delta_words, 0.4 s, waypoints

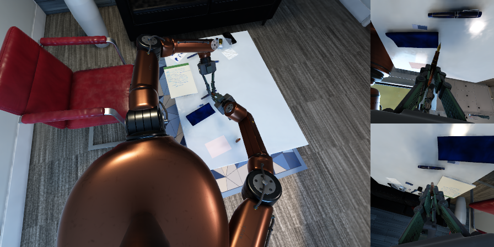R 195 828 505, -16 67 72, -73 41 -55, 10. L 181 860 559, 26 72 -64, 95 -8 30, 13. Camera 1448, 1 93 37, 100 -1 0

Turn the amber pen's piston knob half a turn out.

R down 1 tipnear 8 cw 34 tipleft 37 close 10 L right 0 tipaway 0 close 12
